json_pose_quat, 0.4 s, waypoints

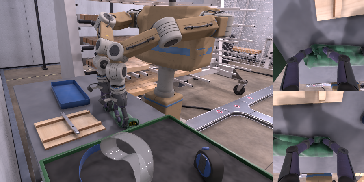R 404 -52 18, -10 2 -99, -20 -98 0, 25, tips 0 -22 146, 0 19 146. L 439 100 19, -10 2 -99, -20 -98 0, 29, tips 0 20 146, 0 -26 147. Base. Camera 904 653 459, -66 -66 -37, -72 69 5
{"right": {"position": [0.404, -0.052, 0.018], "rotation": [0.006, -0.993, 0.102, 0.052], "gripper": 0.025, "thumb": [0.000, -0.022, 0.146], "index": [0.000, 0.019, 0.146]}, "left": {"position": [0.439, 0.100, 0.019], "rotation": [0.006, -0.994, 0.101, 0.051], "gripper": 0.029, "thumb": [0.000, 0.020, 0.146], "index": [0.000, -0.026, 0.147]}, "base": [0.000, 0.000, 0.000]}

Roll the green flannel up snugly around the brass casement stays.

{"right": {"position": [0.425, -0.056, 0.030], "rotation": [-0.001, -0.995, 0.102, 0.013], "gripper": 0.032, "thumb": [0.000, -0.026, 0.146], "index": [0.000, 0.025, 0.147]}, "left": {"position": [0.459, 0.096, 0.030], "rotation": [0.001, -0.995, 0.101, 0.011], "gripper": 0.032, "thumb": [0.000, 0.023, 0.146], "index": [0.000, -0.027, 0.147]}}
